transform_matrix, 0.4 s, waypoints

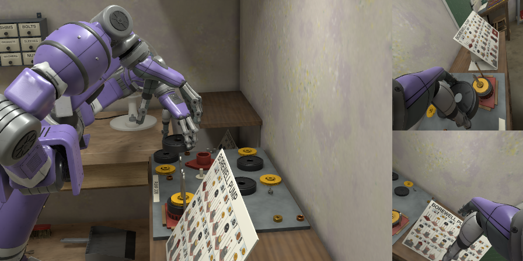R 378 -243 393, 0 0 -100, 100 0 0, 96, tips 15 -12 123, 21 106 124, 4 106 125, -13 107 122. L 415 119 207, 0 0 -100, -68 73 0, 89, tips 15 4 125, 24 -101 126, 6 -100 125, -10 -42 56. Base. Camera 344 -1233 707, 9 94 -33, 99 -10 -3
right matrix: 0.001 1.000 0.000 0.378 1.000 -0.001 -0.001 -0.243 -0.001 0.000 -1.000 0.393; gripper: 0.096; thumb: 0.015 -0.012 0.123; index: 0.021 0.106 0.124; middle: 0.004 0.106 0.125; ring: -0.013 0.107 0.122
left matrix: -0.735 -0.679 -0.002 0.415 -0.679 0.735 0.004 0.119 -0.001 0.005 -1.000 0.207; gripper: 0.089; thumb: 0.015 0.004 0.125; index: 0.024 -0.101 0.126; middle: 0.006 -0.100 0.125; ring: -0.010 -0.042 0.056
base: 0.000 0.000 0.000

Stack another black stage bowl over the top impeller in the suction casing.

right matrix: 0.001 1.000 0.000 0.379 1.000 -0.001 0.001 -0.243 0.001 0.000 -1.000 0.393
left matrix: -0.721 -0.693 -0.006 0.419 -0.693 0.721 0.001 0.016 0.004 0.005 -1.000 0.203; gripper: 0.074; thumb: 0.016 -0.013 0.127; index: 0.023 -0.092 0.128; middle: 0.006 -0.093 0.126; ring: -0.010 -0.042 0.057
